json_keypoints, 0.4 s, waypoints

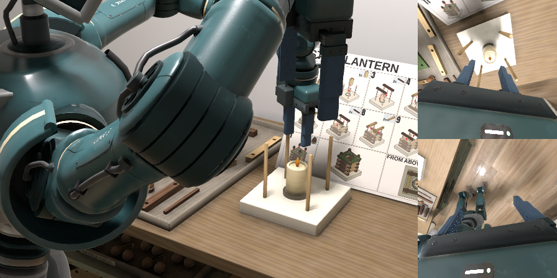R 312 -279 506, 0 0 -100, 0 -100 0, 110. L 535 260 169, 0 1 -100, 20 -98 -1, 53. Base. Camera 17 -953 799, 23 87 -44, 96 -26 -1
{"right": {"points": [312.3, -279.3, 625.8, 312.3, -214.2, 505.8, 312.3, -344.2, 505.7]}, "left": {"points": [535.4, 259.1, 288.6, 542.6, 224.0, 168.3, 528.3, 295.9, 168.8]}, "base": [0.0, 0.0, 0.000]}

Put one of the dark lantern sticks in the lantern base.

{"right": {"points": [311.4, -278.4, 626.9, 311.4, -213.4, 506.9, 311.4, -343.4, 506.9]}, "left": {"points": [515.9, 344.1, 307.0, 514.3, 320.4, 186.8, 515.9, 369.9, 187.2]}, "base": [0.2, -0.1, -0.001]}
